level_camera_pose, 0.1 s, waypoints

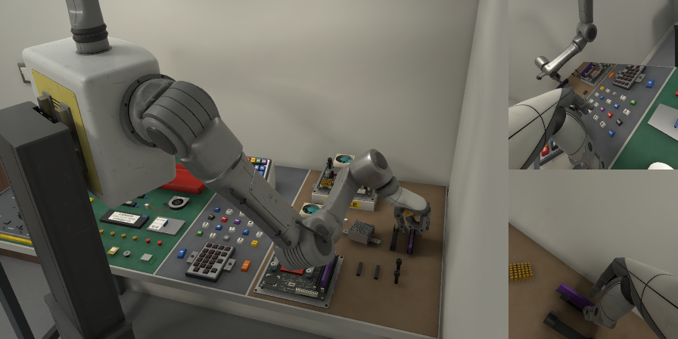R 374 836 1038, 7 100 -2, 94 -7 -35, 9, tips 16 32 134, 17 68 135, 7 47 80, -11 44 71. L -215 747 1274, 0 100 0, -76 0 65, 104, tips 9 10 133, 25 -112 135, 7 -113 135, -11 -113 131. Base. Camera 880, -4 51 86, 100 7 0
R594709509507600498594493465009t500500500i500500500m500500500r500500500 L446687569500600500424500565104t500500500i500500500m500500500r500500500 B500500500

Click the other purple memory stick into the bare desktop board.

R594710509507600498594493466009t499500500i499500500m500500499
